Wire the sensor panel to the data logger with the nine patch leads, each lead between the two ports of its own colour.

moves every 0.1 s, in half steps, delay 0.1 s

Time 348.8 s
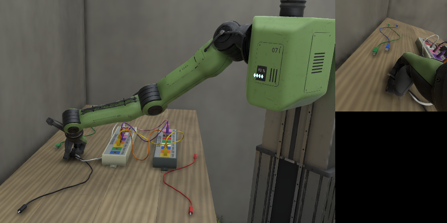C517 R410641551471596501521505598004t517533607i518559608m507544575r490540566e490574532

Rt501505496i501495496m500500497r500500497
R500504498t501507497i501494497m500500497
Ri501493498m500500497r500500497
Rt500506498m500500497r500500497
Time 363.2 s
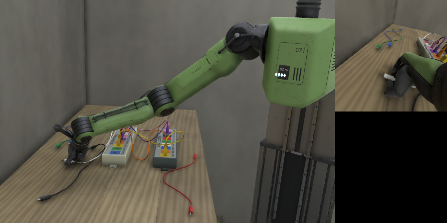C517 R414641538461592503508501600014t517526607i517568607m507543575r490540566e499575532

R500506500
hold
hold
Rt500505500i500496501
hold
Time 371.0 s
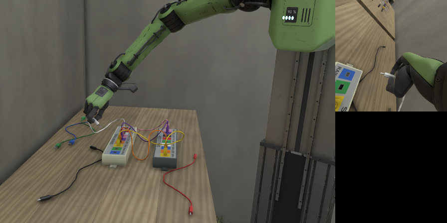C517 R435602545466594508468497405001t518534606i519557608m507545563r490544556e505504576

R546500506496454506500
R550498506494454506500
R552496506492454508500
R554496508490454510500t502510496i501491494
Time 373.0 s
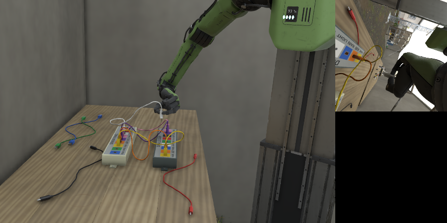C517 R497593557445529422580491440002t518535606i519557607m507546562r489544555e534518588

hold
R500500500
hold
B500500495
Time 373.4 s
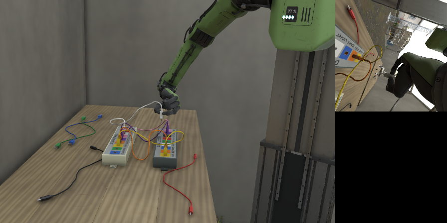C517 R497593557445529422580491440002t518534607i520557608m507546562r489544555e534518588

B500500481
B500500465
R502500504 B500500459
B500500467
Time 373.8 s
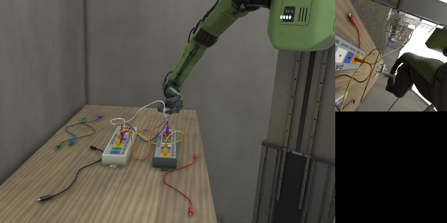C517 R500593564439529426575491435002t518534607i520557608m507546562r489544555e539518592

R502500500 B500500484
R498500494
hold
hold
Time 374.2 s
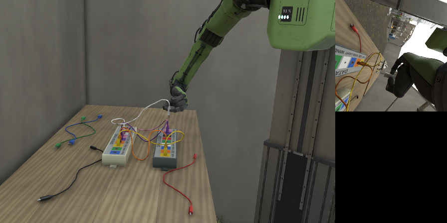C517 R503593569436529429572491432002t518534607i520557608m507546562r489544555e545518596

hold
hold
R488508500500504492500
R476514496502510482500
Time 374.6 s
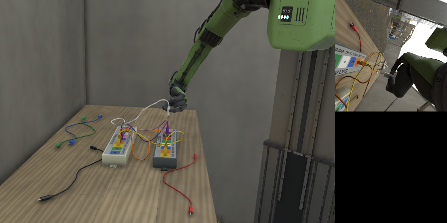C517 R503593569436529429572490431002t518534607i520557608m507546562r489544555e544518596

R472516496502514474500
R474514500500514466500
R476514502498514462500
R478512502498516462500
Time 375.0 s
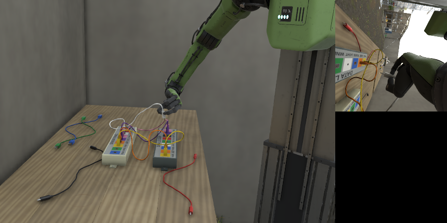C517 R497597569437543435561476425002t518534607i520557608m507546562r489544555e542521594

R482516502496518464500
R484522500496520466500
R486534502498524470500
R490544502502528476500
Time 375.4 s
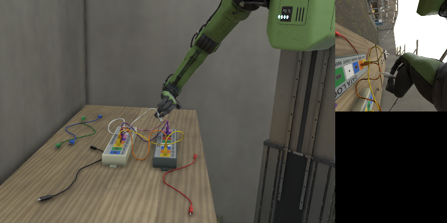C517 R493602569442558442541459419002t518534607i520557608m507546562r489544555e541525591

R496550502504526484500
R500548502504522492500
R502540500504518498500
R500532500504512500500
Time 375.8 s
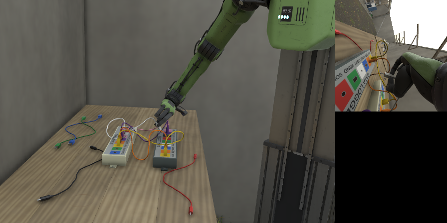C517 R492612570439565454521457412002t518534607i520557608m507546562r489544555e544531587

R500516500504506500500t502509496
R500506500
hold
hold
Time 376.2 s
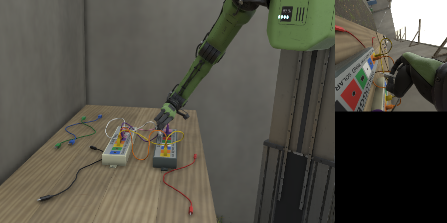C517 R492616571437566458518459410002t519534607i520557608m507546562r489544555e545534586

R512502496506492518500
R522504492514486536500
R526506492516486540500
R526504494514488536500
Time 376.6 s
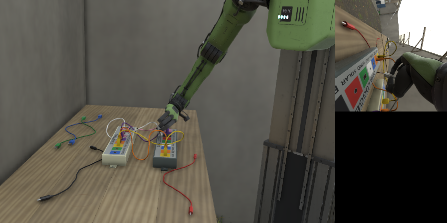C517 R495616569430557458530469409002t519534607i520557608m507546562r489544555e547534586

R524506494514490530500
R520508494512492528500
R516508494510494524500
R514508494510496520500
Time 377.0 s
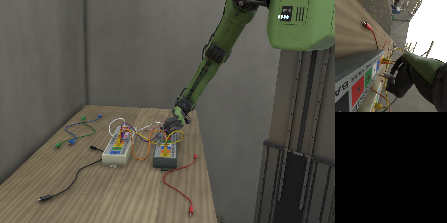C517 R499617568421544458541487410002t519534607i520557608m507546562r489544555e551534587

R510506496508496514500
R508506498506498510500
R506508498504500508500
R504508498504500504500
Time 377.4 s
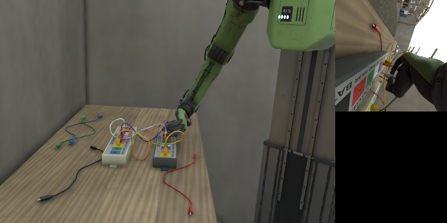C517 R501618567417538458543496410002t519534607i520557608m507546562r489544555e554535587

R502504500502500502500
hold
hold
R500504498502502500500
